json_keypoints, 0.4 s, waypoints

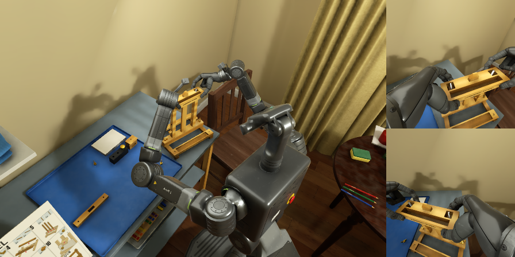R 555 -207 288, 5 64 -77, 100 -7 1, 48, tips 16 14 125, 24 77 126, 7 76 125, -10 43 56, -22 42 51. L 565 -62 287, -4 -54 -84, -100 8 -1, 48, tips 15 -15 124, 24 -78 125, 6 -78 125, -9 -39 60, -21 -40 54. Base. Camera -152 612 1137, 46 -53 -72, -70 -71 7
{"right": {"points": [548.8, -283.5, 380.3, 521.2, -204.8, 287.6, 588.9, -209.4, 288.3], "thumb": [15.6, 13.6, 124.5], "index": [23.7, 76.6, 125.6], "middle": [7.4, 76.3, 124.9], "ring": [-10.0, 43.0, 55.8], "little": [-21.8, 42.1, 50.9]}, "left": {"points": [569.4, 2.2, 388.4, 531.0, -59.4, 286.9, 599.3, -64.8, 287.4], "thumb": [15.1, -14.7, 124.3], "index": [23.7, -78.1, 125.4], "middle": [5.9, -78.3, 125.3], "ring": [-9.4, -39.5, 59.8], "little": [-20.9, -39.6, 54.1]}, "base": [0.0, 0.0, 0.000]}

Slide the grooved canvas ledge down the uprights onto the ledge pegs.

{"right": {"points": [549.0, -283.7, 371.7, 529.0, -205.3, 279.2, 581.9, -209.0, 279.9], "thumb": [19.1, 49.8, 115.4], "index": [22.3, 59.1, 122.2], "middle": [6.4, 57.5, 119.0], "ring": [-10.1, 43.2, 55.7], "little": [-21.1, 41.3, 51.5]}, "left": {"points": [570.0, 2.1, 378.9, 538.9, -60.1, 277.5, 592.2, -64.3, 277.8], "thumb": [17.0, -37.9, 120.1], "index": [22.7, -65.9, 123.9], "middle": [5.9, -66.0, 122.6], "ring": [-10.4, -40.4, 57.5], "little": [-21.1, -40.7, 51.1]}}
